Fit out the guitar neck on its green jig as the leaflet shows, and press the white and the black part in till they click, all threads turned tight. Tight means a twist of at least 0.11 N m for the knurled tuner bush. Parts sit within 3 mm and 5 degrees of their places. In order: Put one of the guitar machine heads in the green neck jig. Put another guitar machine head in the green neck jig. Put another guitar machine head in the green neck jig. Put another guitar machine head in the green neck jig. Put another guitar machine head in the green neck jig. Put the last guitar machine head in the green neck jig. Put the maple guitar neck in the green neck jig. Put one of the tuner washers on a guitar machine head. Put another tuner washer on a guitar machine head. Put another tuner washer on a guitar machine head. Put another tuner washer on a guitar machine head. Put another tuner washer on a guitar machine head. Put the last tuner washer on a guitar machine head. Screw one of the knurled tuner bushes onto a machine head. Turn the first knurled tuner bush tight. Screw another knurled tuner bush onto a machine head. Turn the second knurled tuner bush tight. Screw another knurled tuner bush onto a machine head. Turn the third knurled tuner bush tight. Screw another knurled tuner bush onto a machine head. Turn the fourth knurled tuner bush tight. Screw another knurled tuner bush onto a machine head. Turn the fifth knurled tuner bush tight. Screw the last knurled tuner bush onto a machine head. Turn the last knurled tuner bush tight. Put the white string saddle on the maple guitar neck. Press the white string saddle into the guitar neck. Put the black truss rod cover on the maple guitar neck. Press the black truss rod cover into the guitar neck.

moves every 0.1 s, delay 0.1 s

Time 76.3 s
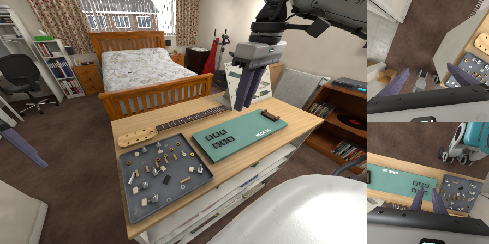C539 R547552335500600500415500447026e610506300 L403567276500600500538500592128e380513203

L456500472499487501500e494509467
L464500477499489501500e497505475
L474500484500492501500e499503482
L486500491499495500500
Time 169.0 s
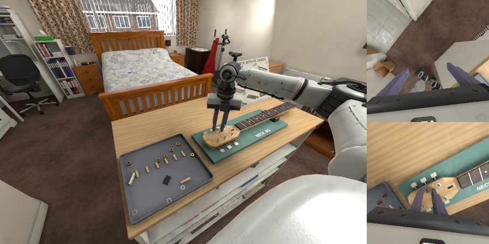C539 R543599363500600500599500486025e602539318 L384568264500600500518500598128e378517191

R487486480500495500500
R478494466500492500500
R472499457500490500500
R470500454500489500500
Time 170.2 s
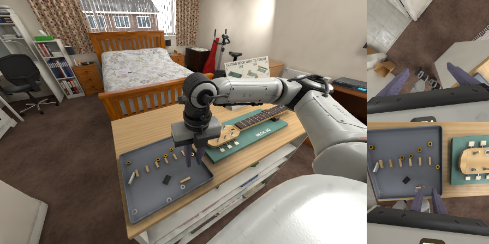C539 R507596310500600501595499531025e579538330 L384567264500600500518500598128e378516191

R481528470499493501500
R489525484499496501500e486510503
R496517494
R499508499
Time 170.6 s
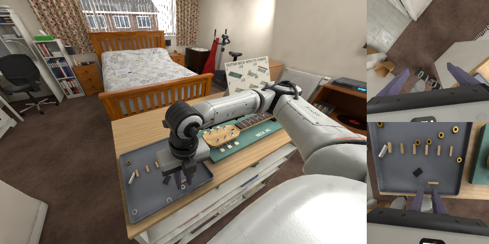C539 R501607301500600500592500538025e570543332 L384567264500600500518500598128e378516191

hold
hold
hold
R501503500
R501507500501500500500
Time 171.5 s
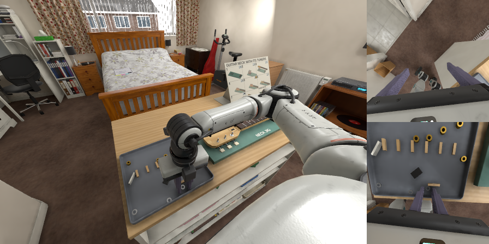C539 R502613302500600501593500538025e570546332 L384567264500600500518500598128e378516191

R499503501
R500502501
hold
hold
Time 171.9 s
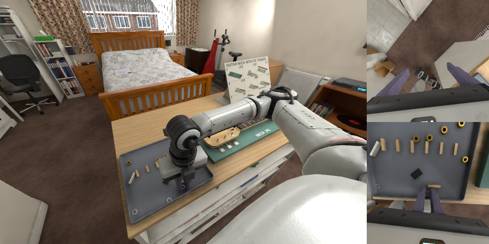C539 R501614302500600500592500538015e570546332 L384567264500600500518500598128e378516191

hold
hold
R500495501
R501485502
R505470506
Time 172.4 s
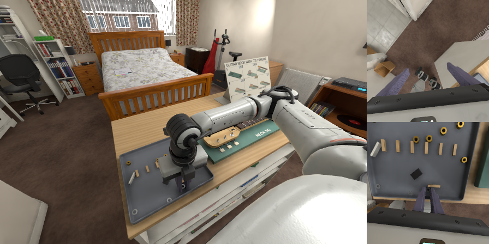C539 R502611302500600500593500538015e570545332 L384567264500600500518500598128e378516191

R511461514
R521463526
R529471536
R533484542
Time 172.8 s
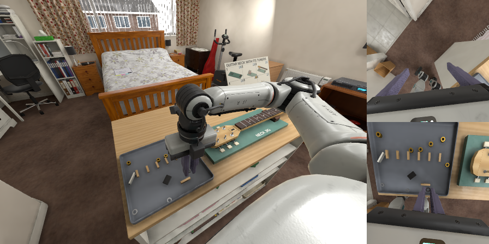C539 R510596313500600500593500538015e583538329 L384567264500600500518500598128e378516191

R534495544
R535500544
R535501544
R534500544
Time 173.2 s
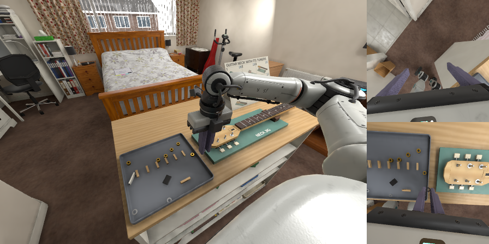C539 R525594332500600500593500538015e599538320 L384567264500600500518500598128e378516191

R534500544
R534500543
R534500543
R532500541e508497494
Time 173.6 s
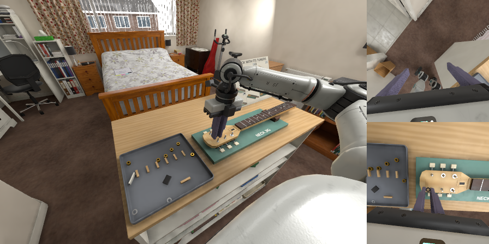C539 R540594351500600500593500538015e606538315 L384567264500600500518500598128e378516191

R528500536e504497497
R518500523e502499499
R509500511e501500500
hold
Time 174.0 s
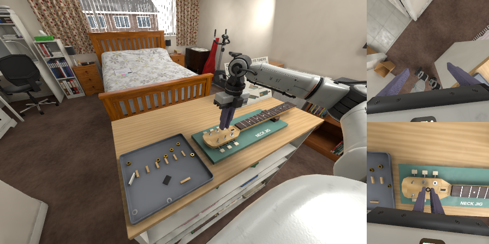C539 R549595361500600500592500538015e607538314 L384568264500600500518500598128e378516191

R500500501
hold
hold
R500500497
R500500493
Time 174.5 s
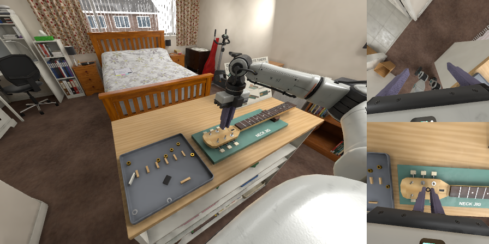C539 R549595361500600500593500538015e607538314 L384568264500600500518500598128e378516191

R500500486
R500501480
R500503479
R500506482
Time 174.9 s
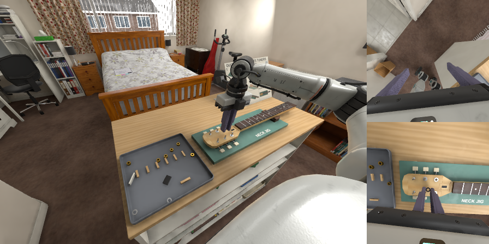C539 R549595355500600501593500538015e610538310 L384568264500600500518500598128e378516191

R500507489
R500508495
R500509499
R500510500
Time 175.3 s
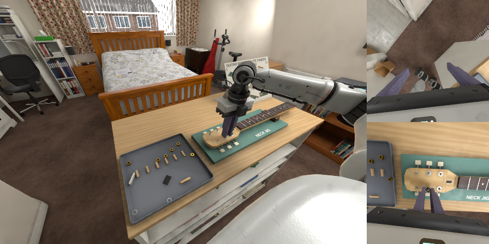C539 R549598351500600501593500538015e612538309 L384568264500600500518500598128e378516191

R500509500
R500508500
R500506500
hold
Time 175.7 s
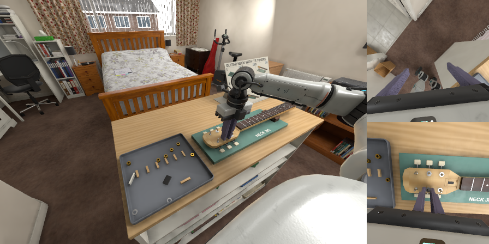C539 R549602351500600500593500538015e612539309 L384568264500600500518500598128e378516191

hold
R500500500
hold
hold
R500500500500500500511
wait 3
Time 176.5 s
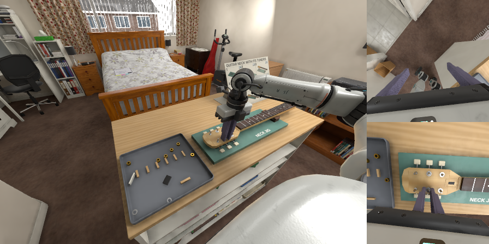C539 R549603351500600500593500538016e612539309 L384568264500600500518500598128e378516191

hold
hold
R500496500
R500488500
R497483497
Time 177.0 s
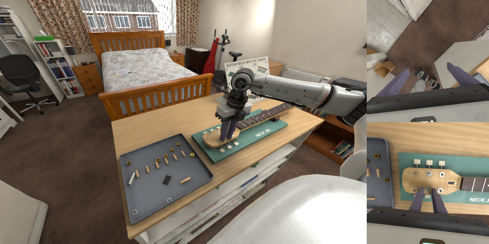C539 R549601351500600500593500538026e612538309 L384568264500600500518500598128e378516191

R492482492
R483486483500499500500
R471494473
R463499466499498500500
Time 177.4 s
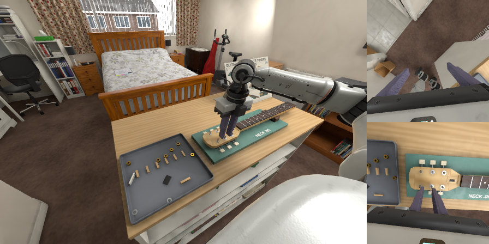C539 R544595345500600501592500539026e609538312 L384568264500600500518500598128e378516191

R460501462499498500500e479498518 Le500501500
R460501461500498500500
R459499462
R459500462499498501500
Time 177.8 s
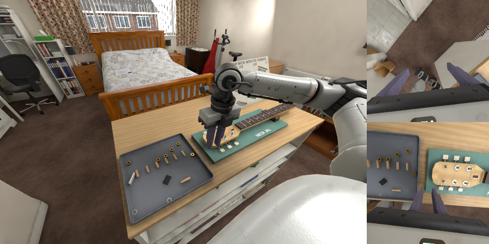C539 R526594329500600501591499541026e598537321 L384568264500600500518500598128e378516191

R459500461
R459500461499498500500e454497522 Le500501500
R459500462
R460504462500499501500
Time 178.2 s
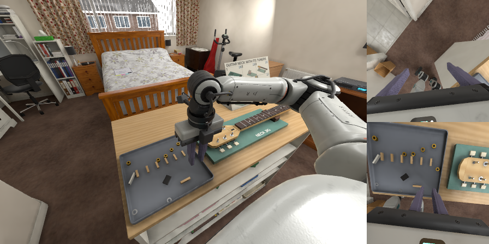C539 R508594312501600500590499544026e577536331 L384567264500600500518500598128e378516191

R460510462500498501500
R465518466
R472528474
R482528484499499501500
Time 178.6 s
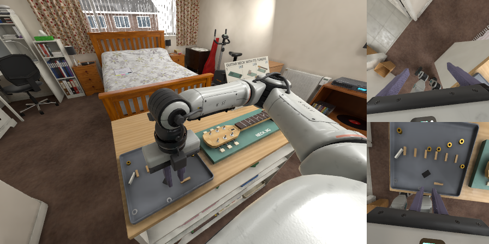C539 R492600297500600501589499545026e555540334 L384567264500600500518500598128e378516191

R493518493
R499509499
R500503500
hold
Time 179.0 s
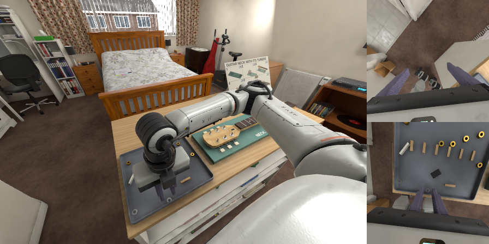C539 R489607294500600500589500546026e553543334 L384567264500600500518500598128e378516191

hold
hold
R501503501
R501507500
R501513499
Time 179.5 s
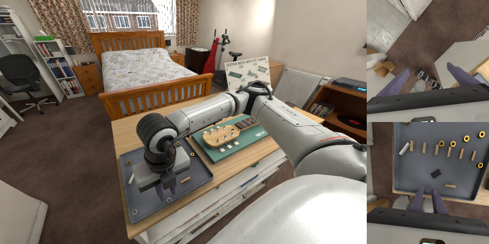C539 R489608294500600500589500546026e553544334 L384567264500600500518500598128e378516191

R500516499
R501512499
R501506498500501500486
R501503499
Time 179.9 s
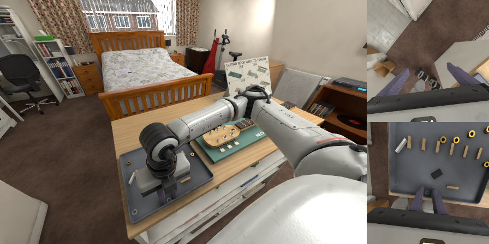C539 R489614294500600500589500546026e553547333 L384567264500600500518500598128e378516191

R500502500500500500500
hold
hold
hold
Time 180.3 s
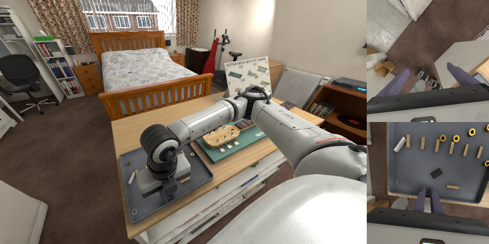C539 R489614294500600500589500546015e553547333 L384567264500600500518500598128e378516191

hold
R500495500e499494500
R501485501e501488501
R504470506
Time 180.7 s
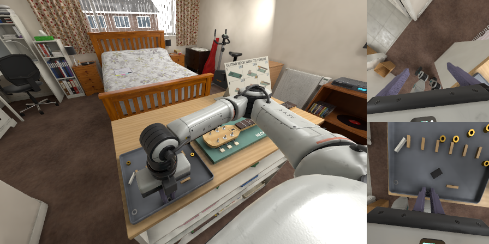C539 R489611294500600500589500546015e553544334 L384567264500600500518500598128e378516191

R510461514
R520463527
R528472538
R531484544
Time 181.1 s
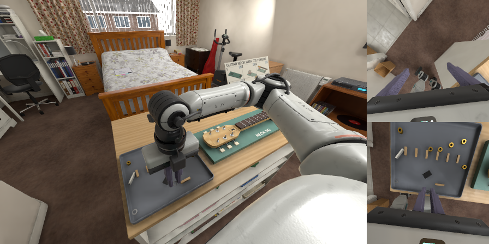C539 R498596305499600500589501546015e567537333 L384567264500600500518500598128e378516191

R532495545
R533500545
R532500546
R532500546
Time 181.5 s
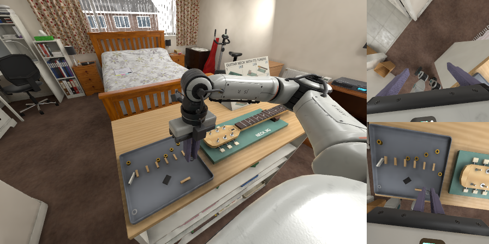C539 R512594324499600499589501546015e586538327 L384567264500600500518500598128e378516191

R532501545
R533501545
R532500546e519498490
R532499545e514497492
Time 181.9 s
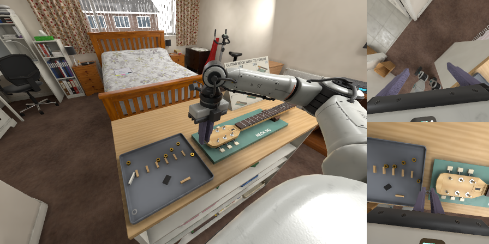C539 R526595344499600499589501546015e597538321 L384567264500600500518500598128e378516191

R530500543e510499493
R525500535e506500496
R518500525e503500498
R509500513e501500499
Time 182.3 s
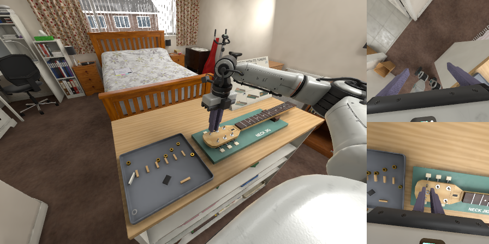C539 R537595359499600499589501546015e600538319 L384567264500600500518500598128e378516191

Re500500500
hold
hold
hold
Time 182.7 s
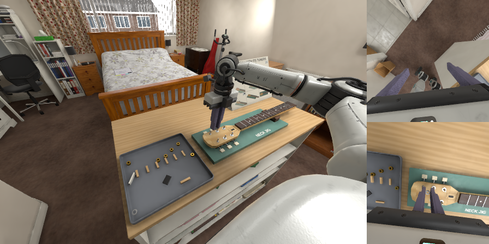C539 R538595360500600500589500546015e600538319 L384568264500600500518500598128e378516191

R497500500
R493501500
R489503499
R488506499
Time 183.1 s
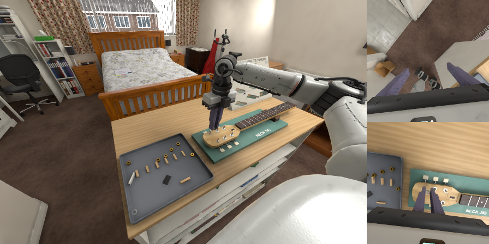C539 R535595360500600500589500546015e598538320 L384568264500600500518500598128e378516191

R491507499
R496507499
R499508500
R500510500
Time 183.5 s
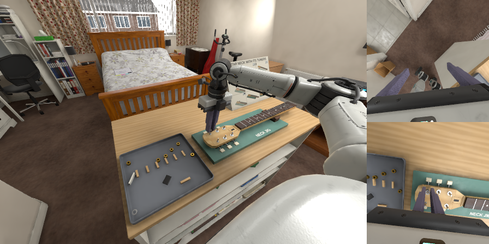C539 R533598360500600500589500546015e597539321 L384567264500600500518500598128e378516191

R500510500
R500509500
R500505500
R500502500
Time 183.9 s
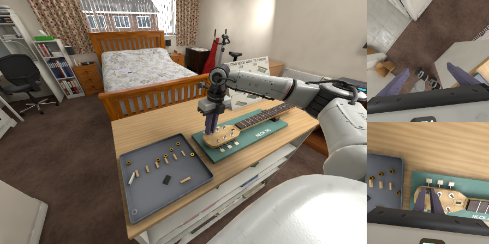C539 R533602360500600500589500546015e597540321 L384567264500600500518500598128e378516191

R500501500
hold
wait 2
R500500500500500500511
hold
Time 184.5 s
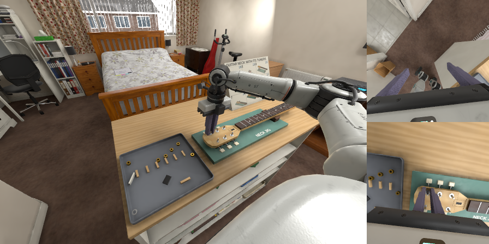C539 R533602360500600500589500546015e597540321 L384568264500600500518500598128e378516191

hold
hold
R500495500
R500488500
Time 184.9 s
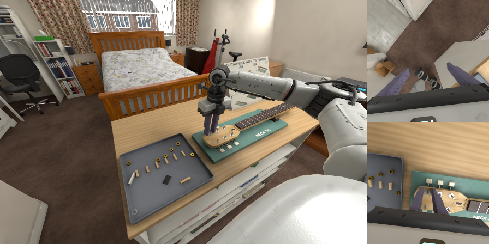C539 R533602360500600500589500546026e597540321 L384568264500600500518500598128e378516191

R497483497500498500500
R493482492500495499500
R484486482500489500500
R473494470500482500500
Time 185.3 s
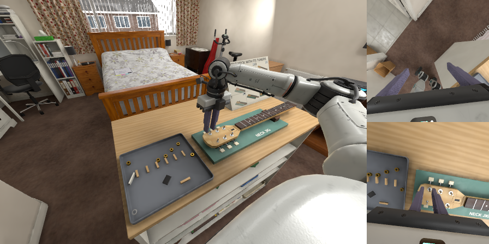C539 R529595356500600500585500553026e596538322 L384568264500600500518500598128e378516191

R466499462500477500500e485497509
R463500459500476500500e480498512
R463500458500475500500e475499513
R463501458499475500500e471500514
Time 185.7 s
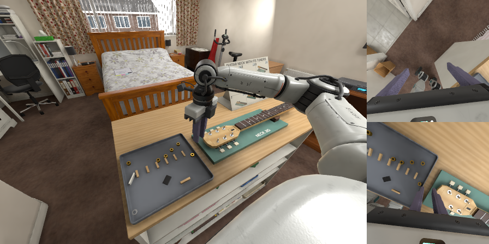C539 R514594339500600501560499580026e587538327 L384568264500600499518500598128e378516191

R463500459499475500500e466500513
R463500458499475500500e462500513
R463500458499475500500e459500511
R463500458499475501500e456499507
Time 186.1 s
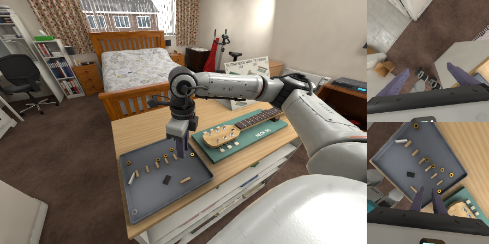C539 R497595321501600501526499597026e570537332 L384568264500600500518500598128e378516191

R463501459500475501500e452499505
R463500459500475500500e451498503
R463500458499475500500
R462501458499476501500
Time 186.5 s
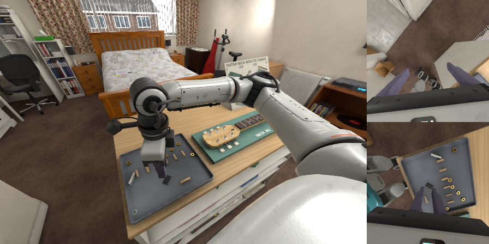C539 R481595302501600501488499599026e548537334 L384568264500600500518500598128e378516191

R464508460499477501500
R467518463500478500500
R475526472500483500500
R486529484499490501500
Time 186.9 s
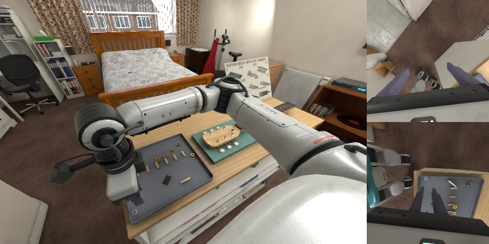C539 R467602287501600501457500590026e528540329 L384568264500600500518500598128e378516191

R495523494
R499511499500499501500
hold
R500500500
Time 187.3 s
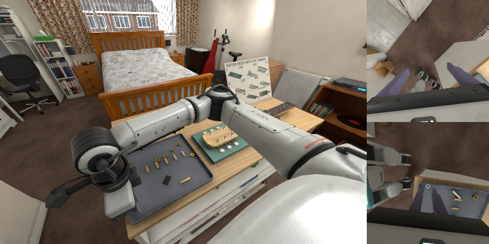C539 R465608285500600501454500589026e526544328 L384568264500600500518500598128e378516191

hold
hold
R500503500
R501507499
R501512499
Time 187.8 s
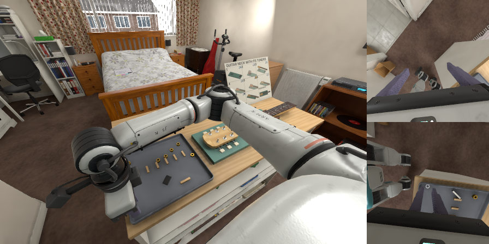C539 R465609285500600500454500589026e527544328 L384568264500600500518500598128e378516191

R500516499
R498512499
R497506499499500500486
R499503499
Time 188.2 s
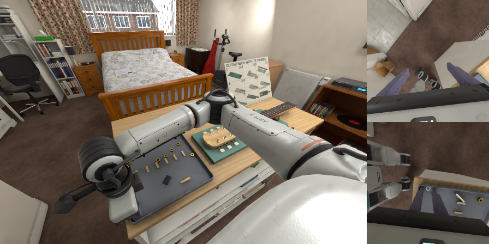C539 R465614285500600500454500589026e526547328 L384568264500600500518500598128e378516191

R500502500
hold
R500502499500500500500
hold
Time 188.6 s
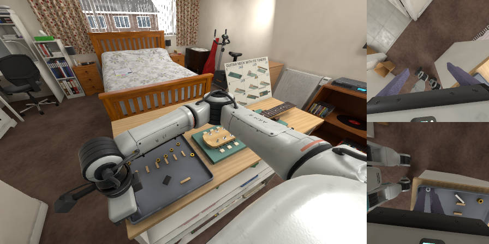C539 R465614285500600500454500589014e526547328 L384568264500600500518500598128e378516191

hold
hold
hold
R501495499
R502486500
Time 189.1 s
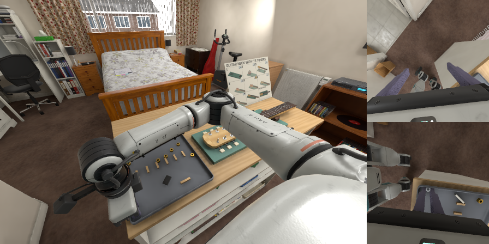C539 R465614285500600500454500589014e526547328 L384568264500600500518500598128e378516191

R506471506
R513460512
R524462522
R534472532
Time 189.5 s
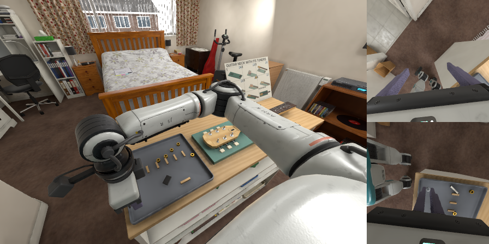C539 R471599290500600500454500589014e534539331 L384568264500600500518500598128e378516191

R540485537
R542495537
R542500538
R541500538
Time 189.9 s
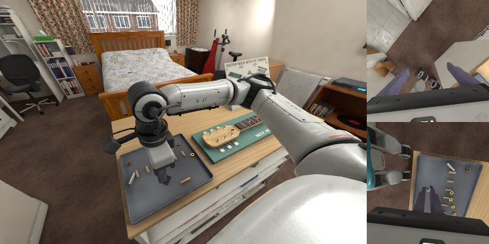C539 R489595306499600500454500589014e558538334 L384568264500600500518500598128e378516191

R541500537
R541501537
R541501538
R541500538
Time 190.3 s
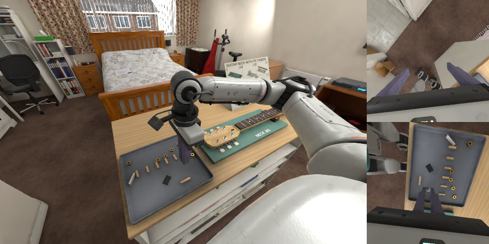C539 R507595323499600500454500589014e581539329 L384568264500600500518500598128e378516191

R541500538
R541500538
R541500538
R540500537
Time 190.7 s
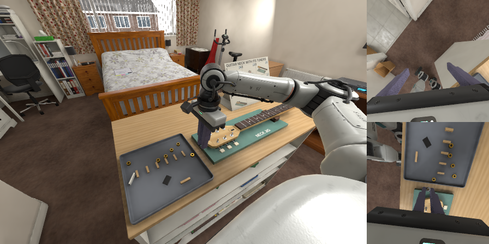C539 R525595339499600500454500589014e597539321 L384568264500600500518500598128e378516191

R538500535
R533500531
R522500520
R511500509
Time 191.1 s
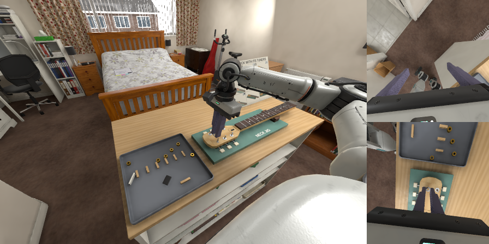C539 R539595351500600499454500589014e604539316 L384568264500600500518500598128e378516191

R503500503
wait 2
R500500500
hold
R500500497
